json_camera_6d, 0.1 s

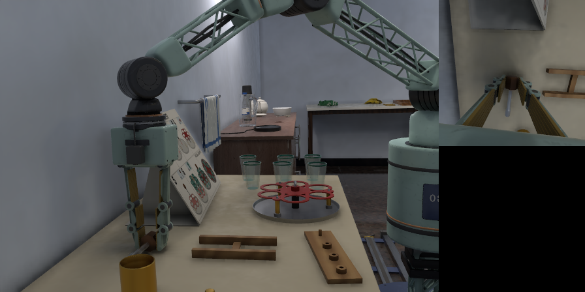R -148 196 902, 3 99 12, 97 0 -24, 36. Camera 358, -4 -99 -16
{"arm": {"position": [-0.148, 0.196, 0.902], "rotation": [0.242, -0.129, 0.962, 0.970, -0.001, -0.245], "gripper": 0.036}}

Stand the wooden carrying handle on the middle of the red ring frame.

{"arm": {"position": [-0.148, 0.196, 0.902], "rotation": [0.242, -0.129, 0.962, 0.970, -0.001, -0.244], "gripper": 0.000}}
